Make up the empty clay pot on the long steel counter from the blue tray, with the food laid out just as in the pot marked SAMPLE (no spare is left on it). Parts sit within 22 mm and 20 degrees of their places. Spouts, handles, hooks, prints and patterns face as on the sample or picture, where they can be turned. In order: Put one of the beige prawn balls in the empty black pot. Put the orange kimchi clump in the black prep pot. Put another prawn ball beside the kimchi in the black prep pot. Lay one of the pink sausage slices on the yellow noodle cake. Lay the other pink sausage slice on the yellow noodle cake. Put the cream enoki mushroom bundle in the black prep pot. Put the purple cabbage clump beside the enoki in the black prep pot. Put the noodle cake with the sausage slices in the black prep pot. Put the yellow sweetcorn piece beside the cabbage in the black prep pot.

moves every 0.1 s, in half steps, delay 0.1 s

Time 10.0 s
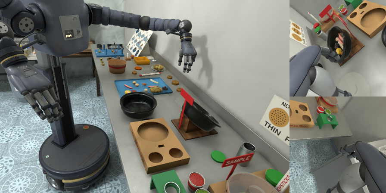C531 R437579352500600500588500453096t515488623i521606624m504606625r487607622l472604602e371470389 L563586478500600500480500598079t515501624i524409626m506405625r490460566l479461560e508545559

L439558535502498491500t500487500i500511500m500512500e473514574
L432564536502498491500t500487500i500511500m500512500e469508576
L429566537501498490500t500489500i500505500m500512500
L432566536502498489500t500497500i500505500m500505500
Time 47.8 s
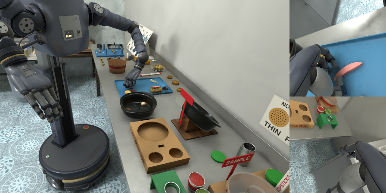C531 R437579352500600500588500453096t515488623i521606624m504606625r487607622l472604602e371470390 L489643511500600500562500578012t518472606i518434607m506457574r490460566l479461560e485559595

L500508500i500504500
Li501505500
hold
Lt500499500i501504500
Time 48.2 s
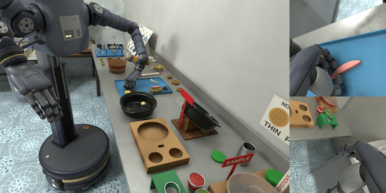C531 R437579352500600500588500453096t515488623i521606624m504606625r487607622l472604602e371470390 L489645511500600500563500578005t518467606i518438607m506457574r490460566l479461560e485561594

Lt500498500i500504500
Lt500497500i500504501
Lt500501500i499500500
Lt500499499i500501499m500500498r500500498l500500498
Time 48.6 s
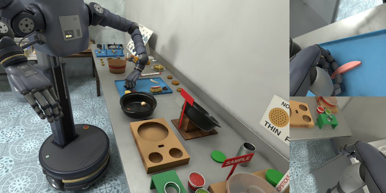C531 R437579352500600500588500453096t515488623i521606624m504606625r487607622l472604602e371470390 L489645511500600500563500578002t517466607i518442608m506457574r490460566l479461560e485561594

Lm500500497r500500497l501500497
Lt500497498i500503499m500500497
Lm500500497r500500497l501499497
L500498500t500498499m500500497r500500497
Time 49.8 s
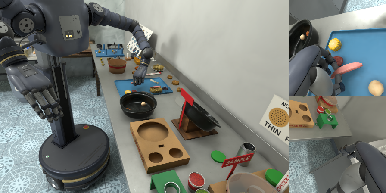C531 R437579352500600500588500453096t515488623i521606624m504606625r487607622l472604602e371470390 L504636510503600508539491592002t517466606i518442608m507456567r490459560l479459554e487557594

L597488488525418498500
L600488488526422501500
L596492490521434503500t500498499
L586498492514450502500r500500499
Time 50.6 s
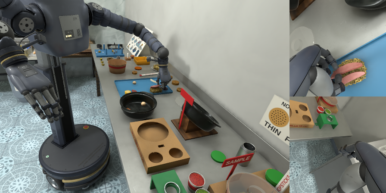C531 R437579352500600500588500453096t515488623i521606624m504606625r487607622l472604602e371470389 L539635508485594531461466585002t518466606i519442608m507456567r490459560l478459554e497560578

L500518500500500500500m500500501
Lr500500501l501500501
Li500502499
hold
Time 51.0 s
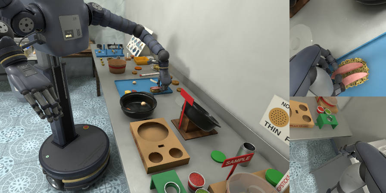C531 R437578352500600500588500453096t515488623i521606624m504606625r487607622l472604602e371470389 L540639508485594531460466585002t518466606i519443608m506456567r490458560l478459554e497561577

hold
Li500503499
Lt500497499r500500499
L499502502m500500499l500500499
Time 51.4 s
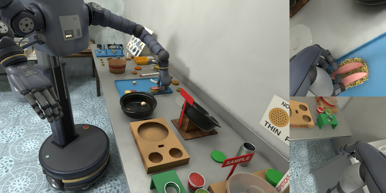C531 R437579352500600500588500453096t515488623i521606624m504606625r487607622l472604602e371470389 L540639508486594531460466585002t518466606i519443608m507456567r490458560l479459555e497561577

hold
hold
hold
hold
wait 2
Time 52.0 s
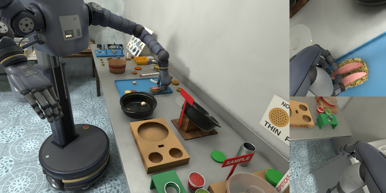C531 R437579352500600500588500453096t515488623i521606624m504606625r487607622l472604602e371470389 L540639508486594531460466585002t517466606i518443608m507456567r490458560l479459554e497561577

hold
Lr500500499
Lt500499499i500501499
Lt500501500i500499500r500500501
Lt500502500i500498500r500500501
Lt500503500i500497500
Lt500503500
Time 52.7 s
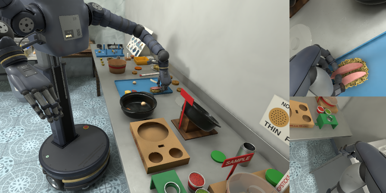C531 R437579352500600500588500453096t515488623i521606624m504606625r487607622l472604602e371470389 L540639508486594531460466585003t517467606i519442607m507456567r490458560l479459554e497561577

Lt500501500i499497501
L500488500i499497501
L500470503t500499500
L498464517498490499500i499497501m500500502r500500501l500500501
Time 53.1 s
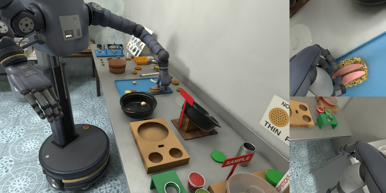C531 R437579352500600500588500453096t515488623i521606624m504606625r487607622l472604602e371470389 L540638508485594531461466585007t517470606i518440607m507456567r490458560l479459554e497561577

L493474536496472499500i500498500m500501505r500501503l500500502
L491488550493448496500t500507501i499492500m500501505r500502503l500500503
L492500556489428491500m500500505r500502503l500500502
L492504556489414488500r500500502l500500502
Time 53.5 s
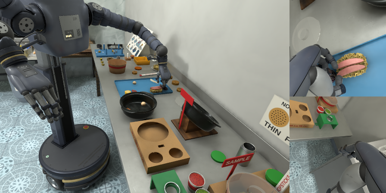C531 R437579352500600500588500453096t515488623i521606624m504606625r487607622l472604602e371470389 L538633514481595525443469576009t517470607i518436608m507457571r490459562l478459556e493557586

L491506550490410487500t500502499r500500502
L491506545493410486500m500500501r500500502l500500501e477490530
L490506542496408486500l500501501e486496517
L490506542497408485500l501502502
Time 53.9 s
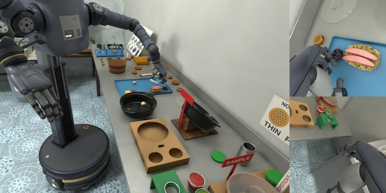C531 R437579352500600500588500453096t515488623i521606624m504606625r487607622l472604602e371470390 L536634524481598506406480529017t517476606i517430608m507456573r490460565l478459558e486555596

L489508543500408484500
L489508543505408485500
L488508548506410487500
L488508548508422488500
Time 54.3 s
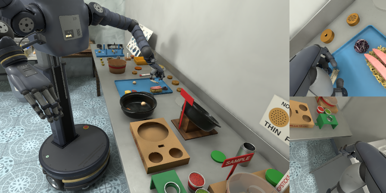C531 R437578352500600500588500453096t515488623i521606624m504606625r487607622l472604602e371470389 L534635533492600497407492463017t517476606i517430608m507456574r490460566l479461559e485557596

L489508546508440491500
L491506532505464497500
hold
hold
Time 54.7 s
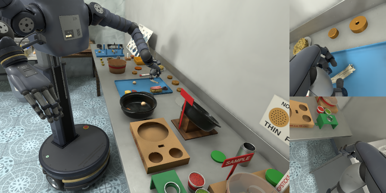C531 R437579352500600500588500453096t515488623i521606624m504606625r487607622l472604602e371470389 L532637542500600499432500427017t517476606i517430608m507456574r490460566l479461559e485561594

L500500500500500500500
hold
hold
L500512500500502500500
L502530501500504500500e504502495
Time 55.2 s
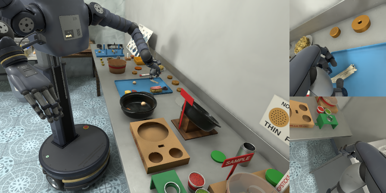C531 R437579352500600500588500453096t515488623i521606624m504606625r487607622l472604602e371470389 L532637543500600500433500426017t517476606i517430608m507456574r490460566l479461559e485561594

L500536503502506501500e502508494
L500530500i500501500e501512493
L498522499t500495500i501505500
L500510500
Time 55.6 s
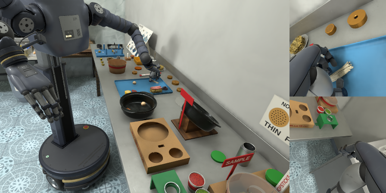C531 R437579352500600500588500453096t515488623i521606624m504606625r487607622l472604602e371470390 L532643543499600500431500428017t517476606i517430608m507456574r490460566l479461559e485563593

L499504502i501505500
Lt500498500i500505500
Li500505500
Lt500498500i500505500
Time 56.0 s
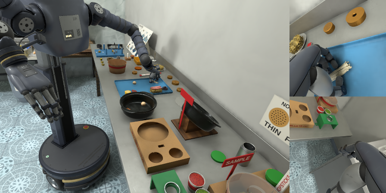C531 R437579352500600500588500453096t515488623i521606624m504606625r487607622l472604602e371470390 L532645543500600500431500428009t517471606i518437608m507456574r490460566l479461559e485564592

Lt500501499i500501499
Lt500498499i500502499m500500498r500499498l500499498
Li500501499m500500497r500500497l500500497
Lt500497499i500503499m500500497
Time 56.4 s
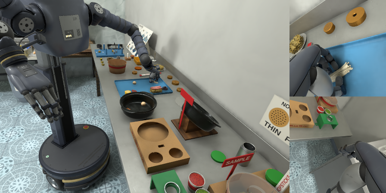C531 R437579352500600500588500453096t515488623i521606624m504606625r487607622l472604602e371470390 L532645543500600500431500428008t517471606i518439607m507456574r490460565l479461559e485564592

Lm500500497r500500497l500500498
Lm500500497r500500497l500499498
Li500503499m500500497
L500488497m500500497r499499498l500499498
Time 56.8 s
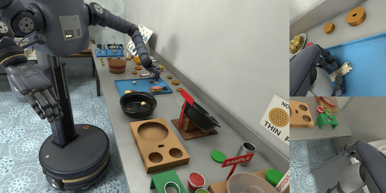C531 R437579352500600500588500453096t515488623i521606624m504606625r487607622l472604602e371470390 L532645543500600500431500428006t517469606i518440607m507456569r491460561l479460555e485564592

L498470493
L492458475498502499500
L485458447498506499500
L475464418500516500500
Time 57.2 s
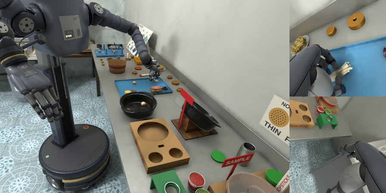C531 R437578352500600500588500453096t515488623i521606624m504606625r487607622l472604602e371470390 L531638539500600500430500429006t517469606i518440607m507456567r490459560l478460554e486562593

L469470397502526501500e529522451
L467472388500534500500
L467474385500540500500
L464476385500544500500
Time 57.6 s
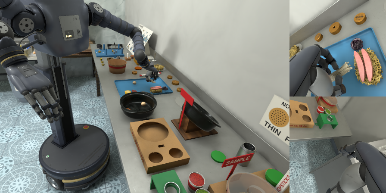C531 R437579352500600500588500453096t515488623i521606624m504606625r487607622l472604602e371470390 L525632518500600500417500444006t517469606i518440607m507456567r490459560l478460554e491567583

L464476385500548500500e526516436
L464476385500552500500e526508436
L464476385500554500500e523506436
L464476385500554500500e520506433
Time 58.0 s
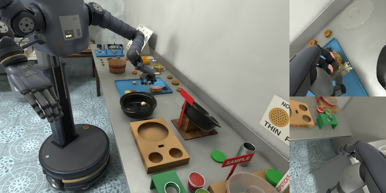C531 R437579352500600500588500453096t515488623i521606624m504606625r487607622l472604602e371470390 L518627493500600501402500478006t517469606i518440607m507456567r490459560l478460554e497571569

L464476385497552500500e520502430
L464478385497550500500e518498426
L464482385500548500500
L469496395500540500500
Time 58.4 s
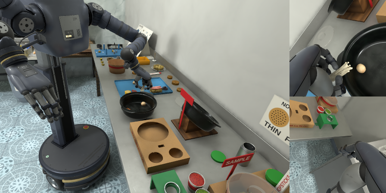C531 R437579352500600500588500453096t515488623i521606624m504606625r487607622l472604602e371470390 L510622468500600500401500516006t517469606i518440607m507456567r490459560l478460554e501571554

L473514411499532502500
L481538436497526500500
L487564463498520499500e490520478
L494576482500514500500e487524491
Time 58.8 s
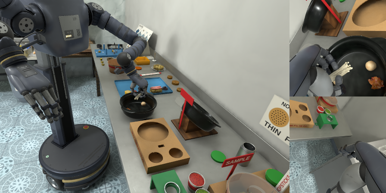C531 R437579352500600500588500453096t515488623i521606624m504606625r487607622l472604602e371470390 L505627451500600500408500538006t517469606i518440607m507456567r490459560l478460554e501574540

L498576493499510502500e484526500
L498562499e486522504
L499546502e490516502
L499528502
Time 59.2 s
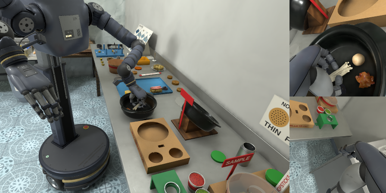C531 R437579352500600500588500453096t515488623i521606624m504606625r487607622l472604602e371470389 L505641449499600500410499544006t517469606i518440607m507456567r490459560l478460554e498579539

hold
hold
hold
hold
Li500502500r500499499
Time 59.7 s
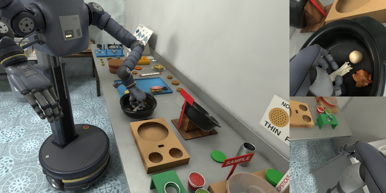C531 R437579352500600500588500453096t515488623i521606624m504606625r487607622l472604602e371470389 L505644449500600500410500544006t517469606i518440607m507456567r490459560l478460554e498580539

Lt500499500i500501500r500499500
Lt500501500i500499500r500501500
Lt500503500i500498500r500501500
hold
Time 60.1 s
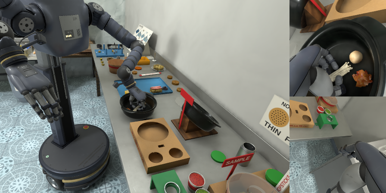C531 R437579352500600500588500453096t515488623i521606624m504606625r487607622l472604602e371470390 L505644449500600500410500544007t517470606i518439607m507456567r490459560l478460554e498580539

Li500498500
L500494500t500499500i499497500m500500503r500500502l500500502
L502476501t500499500m500500505r500501503
L503454503500502500500m500500506r500500502
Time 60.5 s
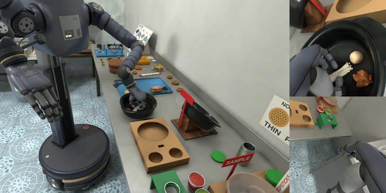C531 R437579352500600500588500453096t515488623i521606624m504606625r487607622l472604602e371470390 L505643449500600500410500544010t517472606i518436607m507456568r490460560l478460555e498580539

L508428512500508500500i500499500r500500502l500500502
L518412526500516500500m500500503r500500502e527448542
L534414550500524500500r500500502e528436572
L545430567500530500500r500500502l501500502e519434595
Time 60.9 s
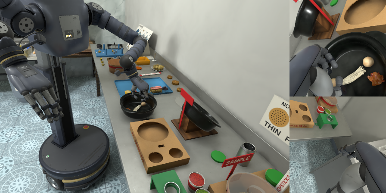C531 R437579352500600500588500453096t515488623i521606624m504606625r487607622l472604602e371470389 L507627453500600500414500551010t517471606i518435608m507456573r490460563l478460557e501573544

L550450574500528500500r500500502
L548464570500524500500r500500502
L540478561500516500500l500501501
L532486546500510500500
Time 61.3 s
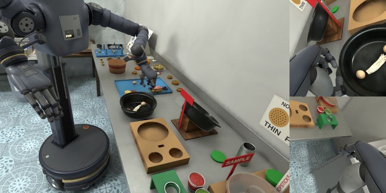C531 R437578352500600500588500453096t515488623i521606624m504606625r487607622l472604602e371470389 L517617468500600500425500566010t517471606i518435608m507456574r490460566l479460559e503561563

L519494524
L506498508
hold
L500500500
Li500500501
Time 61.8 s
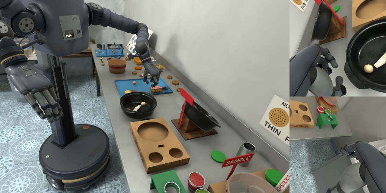C531 R437579352500600500588500453096t515488623i521606624m504606625r487607622l472604602e371470389 L521616473500600500427500568010t517471606i518435608m507456574r490460566l478461559e501558571

Lt501503505i499495507m499500505
Lt500515515i500482516m498496523
Lt500529518i504468516m498472544
Lt498534512i506468509m500450544
Lt499526503i504482501m501442527
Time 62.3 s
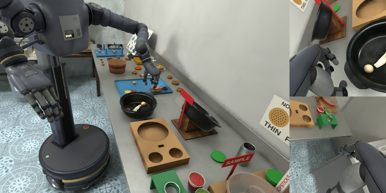C531 R437579352500600500588500453096t515488623i521606624m504606625r487607622l472604602e371470389 L521616473500600500427500568036t518485620i518415624m505453598r490460566l478461559e501558570

Lt498513499i503493499m501462508
Lt499506498i502496499m501482500
hold
L502500504500502500500t499494501i501508501m500505500
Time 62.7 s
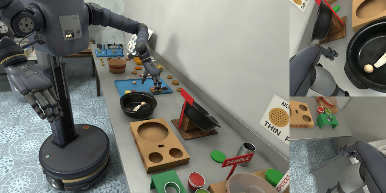C531 R437579352500600500588500453096t515488623i521606624m504606625r487607622l472604602e371470389 L521616473500600500427500568096t516511623i523395625m506396626r490460566l478461559e501558570

L510504516500504500500t499485501i500512501m500512500
L522510532500506500500i500513500m500512500
L537516552502512501500i500511500m500512500
L546520569500520500500i500512500m500512500
